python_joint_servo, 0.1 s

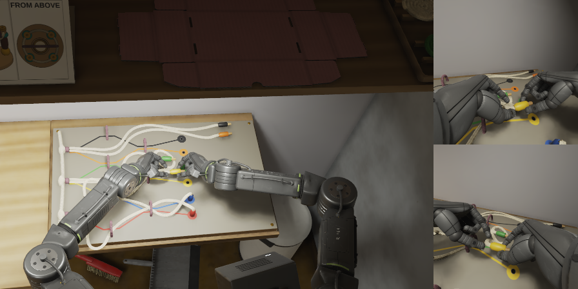R joints 83 35 -97 97 43 -45 107, 610 -26 53, 11 57 -81, 98 -19 0, 3, tips 13 31 105, 12 56 105, 5 37 56, -8 35 51, -18 34 46. L joints 76 35 -86 84 84 -28 54, 621 18 62, -10 -71 -70, -99 14 0, 7, tips 13 -26 105, 13 -53 105, 5 -37 62, -8 -34 56, -18 -33 50. Torso joints 689. Base. Camera -134 275 1385, 50 -27 -82, -28 -95 14
right.servo_j([1.455, 0.608, -1.687, 1.702, 0.742, -0.782, 1.869])
right.gripper.move(0.003)
right.move_thumb(0.013, 0.031, 0.105)
right.move_index(0.012, 0.056, 0.105)
right.move_middle(0.005, 0.037, 0.056)
right.move_ring(-0.008, 0.035, 0.051)
right.move_little(-0.018, 0.034, 0.046)
left.servo_j([1.318, 0.618, -1.504, 1.468, 1.461, -0.488, 0.937])
left.gripper.move(0.007)
left.move_thumb(0.013, -0.026, 0.105)
left.move_index(0.013, -0.053, 0.105)
left.move_middle(0.005, -0.037, 0.062)
left.move_ring(-0.008, -0.034, 0.056)
left.move_little(-0.018, -0.033, 0.050)
torso.move(0.689)
base.move(0.000, 0.000, 0.000)

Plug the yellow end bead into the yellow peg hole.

right.gripper.move(0.000)
right.move_thumb(0.013, 0.036, 0.103)
right.move_index(0.013, 0.050, 0.104)
right.move_middle(0.005, 0.037, 0.057)
right.move_little(-0.017, 0.034, 0.046)
left.servo_j([1.301, 0.598, -1.515, 1.459, 1.409, -0.468, 0.982])
left.move_thumb(0.013, -0.025, 0.105)
left.move_index(0.012, -0.054, 0.105)
left.move_little(-0.018, -0.034, 0.050)
